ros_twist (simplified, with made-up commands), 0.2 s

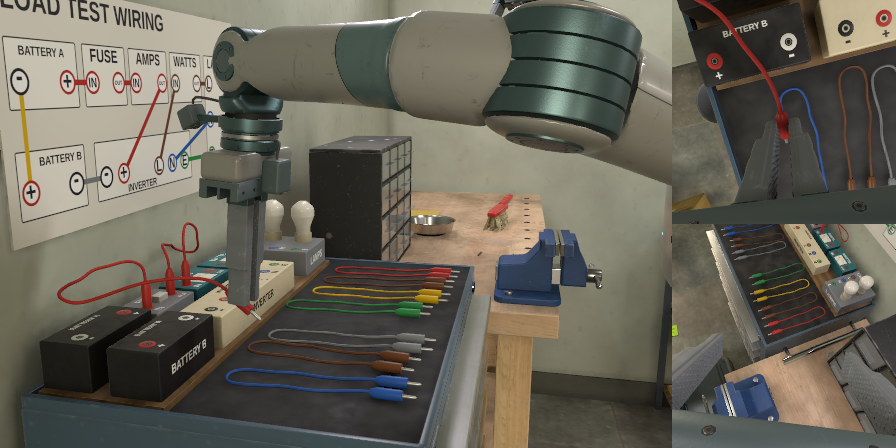R 390 -315 428, 33 56 -76, 86 -51 0, 128. L 664 415 116, 8 0 -100, -10 -100 -1, 11. Base. Camera 362 1097 344, 26 -94 -20, -96 -27 -1

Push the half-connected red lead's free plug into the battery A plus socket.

right_twist: {linear: {x: 0.000, y: 0.000, z: 0.000}, angular: {x: 0.00, y: 0.00, z: 0.00}}
right_gripper: {position: 0.128}
left_twist: {linear: {x: 0.139, y: -0.019, z: 0.027}, angular: {x: -0.11, y: -0.97, z: -0.12}}
left_gripper: {position: 0.000}
cmd_vel: {linear: {x: 0.000, y: 0.000}, angular: {z: 0.00}}
